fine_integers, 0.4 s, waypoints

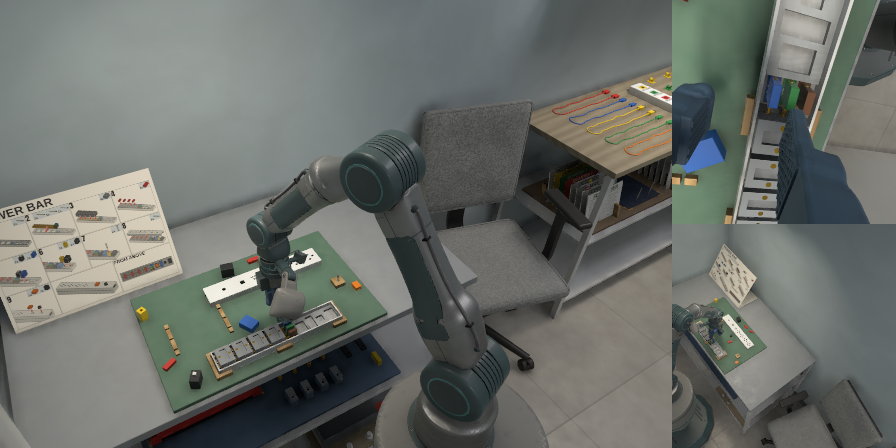R 459 131 881, -15 2 -99, -98 15 15, 50. Base. Camera -285 532 1862, 62 -46 -64, -59 -81 1
45946,13145,88078,19769,-23051,-1789,4994,0,0,0

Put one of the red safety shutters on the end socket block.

52687,5941,86516,18154,-24098,-2311,4995,17,-23,1
